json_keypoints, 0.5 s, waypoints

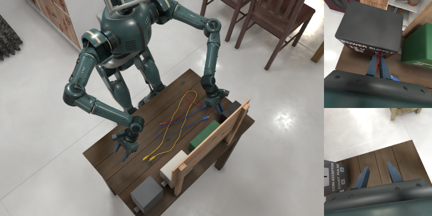R 488 -461 930, -3 -59 -81, -100 6 -1, 50. L 646 118 850, 60 2 -80, 2 -100 -1, 10. Base. Camera 985 -654 2246, -36 34 -87, 69 73 0
{"right": {"points": [491.6, -390.9, 1027.4, 523.1, -463.0, 930.4, 453.6, -459.2, 929.9]}, "left": {"points": [574.7, 115.7, 945.9, 646.5, 102.8, 849.4, 646.0, 133.0, 849.7]}, "base": [0.0, 0.0, 0.000]}

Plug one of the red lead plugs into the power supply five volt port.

{"right": {"points": [493.7, -390.7, 1026.2, 524.9, -462.8, 929.1, 455.4, -459.0, 928.8]}, "left": {"points": [576.7, 116.3, 945.5, 650.8, 108.5, 850.9, 650.2, 128.6, 851.0]}, "base": [0.6, 0.0, 0.000]}
